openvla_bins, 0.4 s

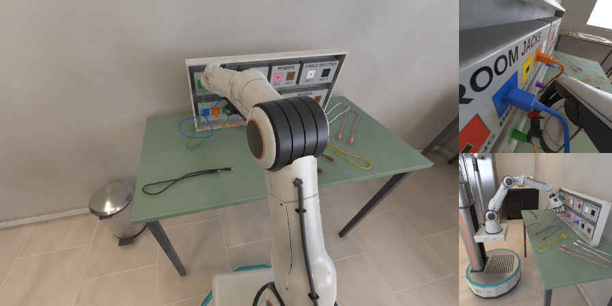R 42 -183 892, -16 38 91, 97 -12 22, 0, tips 24 51 154, 26 80 157, 9 65 86, -14 62 77, -32 61 70. Base. Camera 583, 0 -72 -70

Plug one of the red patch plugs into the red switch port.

128 128 128 128 128 128 0 128 129 127 128 127 127 128 128 130 128 127 129 128 127 129 128 128 128
